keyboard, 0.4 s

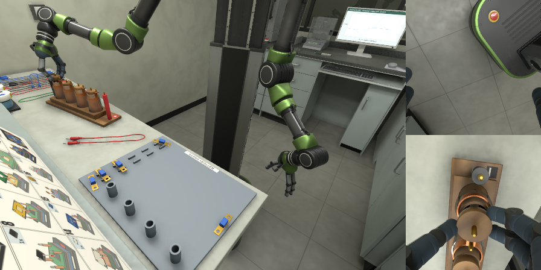R -663 344 941, 0 100 1, 27 -1 96, 30, tips 0 -24 145, 12 23 146, -12 23 146. L 375 663 656, -5 99 14, -42 -15 90, 126, tips 0 75 145, 12 -74 147, -12 -74 147. Base. Camera 1337, 3 56 83, 100 -6 0

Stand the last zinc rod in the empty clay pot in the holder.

R> f5 x15
